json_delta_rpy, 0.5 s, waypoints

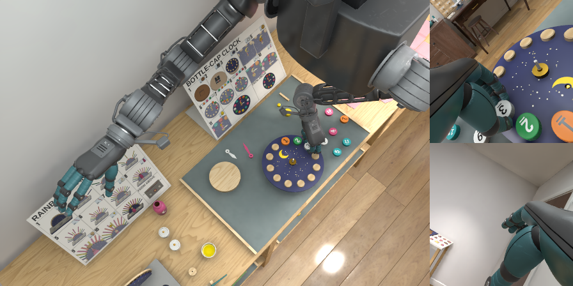R 747 -83 648, 72 16 -67, 67 6 74, 96, tips 15 -12 123, 21 106 124, 4 106 125, -13 107 122. L 78 61 57, 0 0 -100, -33 -94 0, 23, tips 14 -27 124, 24 -65 125, 6 -66 124, -10 -43 56. Base. Camera 677 313 1439, -24 -34 -91, -71 70 -8

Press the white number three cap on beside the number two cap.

{"right": {"position": {"x": 0.0, "y": -0.6, "z": 0.2}, "thumb": {"thumb_x": 0.0, "thumb_y": 0.1, "thumb_z": 0.0}, "index": {"index_x": 0.0, "index_y": -0.1, "index_z": 0.0}, "ring": {"ring_x": 0.0, "ring_y": -0.1, "ring_z": 0.0}}, "left": {"position": {"x": -0.2, "y": 0.2, "z": 3.3}, "rotation": {"roll": 0.0, "pitch": 0.1, "yaw": 0.8}, "grip": 0.09, "thumb": {"thumb_x": 2.5, "thumb_y": -25.6, "thumb_z": -8.5}, "index": {"index_x": -2.1, "index_y": 13.0, "index_z": -3.9}, "middle": {"middle_x": -0.1, "middle_y": 11.5, "middle_z": -4.2}, "ring": {"ring_x": 0.0, "ring_y": 0.0, "ring_z": -0.1}}, "base": {"forward": -0.3, "left": 0.0, "turn_left": 0.0}}
